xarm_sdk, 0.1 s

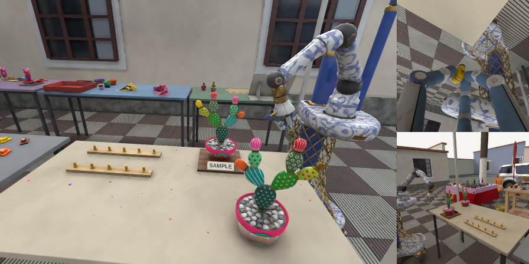R 305 -338 140, -2 42 -91, -100 -3 1, 8, tips 0 -21 146, 4 6 144, -2 7 143. Base. Camera 1219 -668 506, -90 -11 -41, -13 99 2
arm.set_servo_cartesian([305.3, -338.1, 140.1, 179.3, 25.1, -88.3])
arm.set_gripper_position(46)
arm.move_thumb(0.0, -21.2, 146.1)
arm.move_index(4.3, 6.1, 143.8)
arm.move_middle(-1.7, 6.6, 142.6)
base.move(0.0, 0.0, 0.0)

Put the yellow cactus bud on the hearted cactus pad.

arm.set_servo_cartesian([305.4, -338.5, 140.0, 179.3, 25.2, -88.3])
arm.set_gripper_position(0)
arm.move_thumb(1.0, -1.8, 136.8)
arm.move_index(-9.7, -6.0, 131.8)
arm.move_middle(10.4, -5.4, 132.5)
base.move(40.9, 1.5, 0.3)
